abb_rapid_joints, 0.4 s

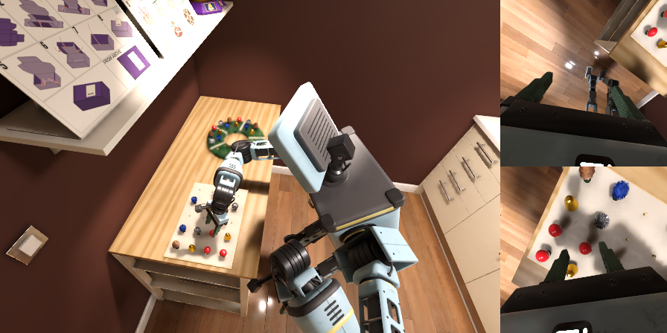R joints 101 23 -73 101 -119 90 -132, 551 -52 911, 32 12 -94, 40 -92 1, 56. L joints 143 63 -83 125 117 -106 67, 364 278 1104, 1 0 -100, 0 -100 0, 110. Torso joints 399. Base. Camera 499 458 1837, -14 -66 -73, -98 18 3
T_ROB_R: MoveAbsJ [100.6,23.4,-72.9,100.6,-119.1,90.0,-131.8], vmax, fine, tool0;
T_ROB_R: g_MoveTo 56.0;
T_ROB_L: MoveAbsJ [143.2,62.9,-83.4,125.0,117.2,-106.5,66.8], vmax, fine, tool0;
T_ROB_L: g_MoveTo 110.0;
Set_torso [398.9];
Set_base [0.0,0.0,0.0];

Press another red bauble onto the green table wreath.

T_ROB_R: MoveAbsJ [97.3,23.9,-75.3,99.8,-122.5,86.2,-131.8], vmax, fine, tool0;
Set_base [0.0,0.1,0.0];
